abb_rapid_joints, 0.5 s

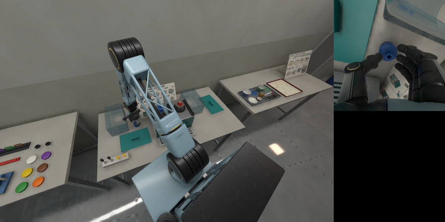R joints 1 50 3 114 -9 9 8, 675 12 68, 12 1 -99, 99 2 12, 37, tips 0 -31 176, 30 29 178, 0 29 178, -30 29 178. Torso joints 588. Base. Camera 0 156 993, 49 -39 -78, -62 -79 0
MoveAbsJ [1.1,50.4,2.5,113.5,-9.4,9.2,8.1], vmax, fine, tool0;
g_MoveTo 36.9;
Set_thumb [0.0,-30.9,176.1];
Set_index [30.3,29.0,177.9];
Set_middle [0.0,29.4,178.3];
Set_ring [-30.3,28.9,178.2];
Set_torso [587.7];
Set_base [0.0,0.0,0.0];

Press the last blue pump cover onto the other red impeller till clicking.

MoveAbsJ [1.0,51.2,2.3,113.3,-9.4,8.4,8.2], vmax, fine, tool0;
g_MoveTo 31.8;
Set_thumb [0.0,-26.9,176.1];
Set_index [30.3,26.0,177.9];
Set_middle [0.0,25.4,178.3];
Set_ring [-30.3,25.4,178.2];
